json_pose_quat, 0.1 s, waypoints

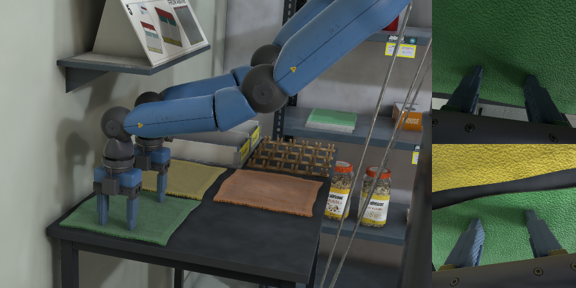R 589 -8 837, 0 -1 -100, -97 22 0, 58. L 628 162 838, 0 1 -100, -97 22 0, 58. Base. Camera 364 1333 1395, 5 -95 -30, -100 -6 6
{"right": {"position": [0.589, -0.008, 0.837], "rotation": [0.002, 0.623, -0.782, 0.002], "gripper": 0.058}, "left": {"position": [0.628, 0.162, 0.838], "rotation": [0.002, -0.623, 0.782, 0.002], "gripper": 0.058}, "base": [0.000, 0.000, 0.000]}

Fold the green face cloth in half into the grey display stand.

{"right": {"position": [0.589, -0.008, 0.834]}, "left": {"position": [0.629, 0.162, 0.835]}, "base": [0.000, -0.001, 0.000]}
